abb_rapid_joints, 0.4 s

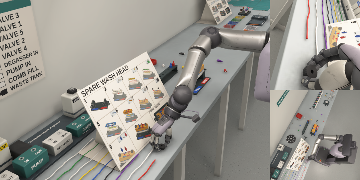R joints 99 -14 62 87 65 35 -119, 372 286 12, 0 0 -100, 49 87 0, 19, tips 13 25 104, 20 57 105, 5 57 105, -8 34 49. Torso joints 771. Base. Camera -52 1092 711, 49 -75 -45, -85 -53 -5
MoveAbsJ [99.4,-14.3,62.5,86.8,65.5,35.0,-119.3], vmax, fine, tool0;
g_MoveTo 19.0;
Set_thumb [13.0,24.9,103.6];
Set_index [19.5,56.6,105.2];
Set_middle [5.5,56.6,104.5];
Set_ring [-8.3,33.9,49.0];
Set_torso [771.0];
Set_base [0.0,0.0,0.0];

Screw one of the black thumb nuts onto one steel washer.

MoveAbsJ [105.2,-8.6,66.1,93.9,68.8,38.4,-118.5], vmax, fine, tool0;
g_MoveTo 3.5;
Set_thumb [13.9,33.5,101.4];
Set_index [18.9,51.6,104.1];
Set_middle [5.4,52.4,103.3];
Set_ring [-8.3,34.9,47.5];
